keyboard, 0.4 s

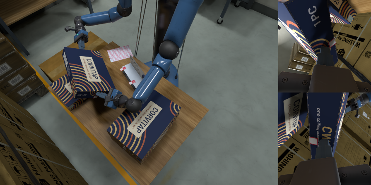R -373 828 795, 16 20 -97, 76 -65 -1, 0. L -223 820 464, -85 31 44, -34 31 -89, 0. Base. Camera 1694, -1 86 50, 100 1 0

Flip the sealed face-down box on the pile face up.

R> d4 f35 w23 i10 e7 l11 L> a16 f37 w15 i2 q4 l14
